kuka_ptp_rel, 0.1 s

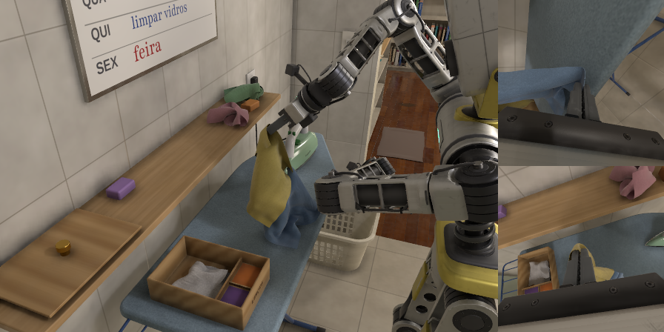R joints 140 -1 -119 95 -88 67 100, 499 29 1217, 71 -11 -69, -15 -99 0, 2. L joints 69 -11 -110 96 29 -105 35, 371 -85 915, 71 15 -69, -67 -15 -73, 2. Torso joints 484. Base. Camera 236 941 1653, 30 -81 -50, -94 -33 -2

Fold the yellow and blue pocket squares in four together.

R: PTP_REL {A1 -0.94, A2 0.29, A3 -0.78, A4 0.05, A5 -1.50, A6 -1.41, A7 -0.05}
R: GRIP(0.3)
L: PTP_REL {A1 -0.27, A2 -0.02, A3 -0.86, A4 0.68, A5 -0.82, A6 -0.28, A7 0.58}
L: GRIP(3.6)
